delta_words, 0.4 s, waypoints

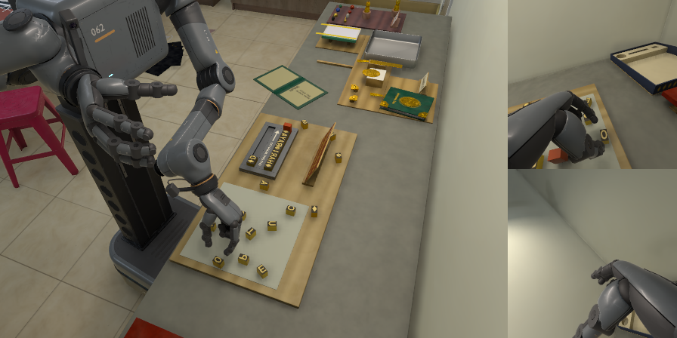R -150 327 420, 99 12 -11, -11 -4 -99, 96, tips 17 -13 122, 29 106 123, 6 107 125, -18 107 121. L -120 776 490, -22 91 -35, -95 -11 30, 19, tips 17 -22 124, 26 -71 125, 6 -44 75, -13 -40 66. Camera 849, -3 73 69, 100 5 0

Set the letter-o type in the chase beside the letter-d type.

R right 1 away 1 cw 1 L left 4 down 12 near 16 tipaway 0 close 1t500500500i500500500m500500499r500500500
